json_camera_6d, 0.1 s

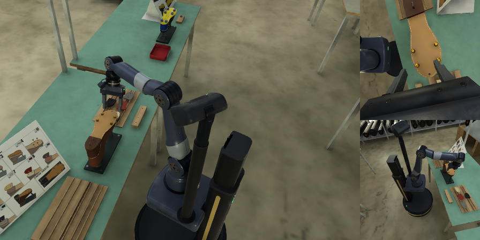R -335 -62 1524, -13 90 42, -97 -20 12, 69. Base. Camera 1318, 8 -69 -72
{"arm": {"position": [-0.335, -0.062, 1.524], "rotation": [-0.191, 0.394, -0.899, -0.973, -0.196, 0.121], "gripper": 0.069}, "base": [0.000, 0.000, 0.000]}

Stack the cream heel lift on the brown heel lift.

{"arm": {"position": [-0.327, -0.091, 1.571], "rotation": [-0.212, 0.512, -0.833, -0.976, -0.146, 0.158], "gripper": 0.069}, "base": [0.000, 0.000, 0.000]}
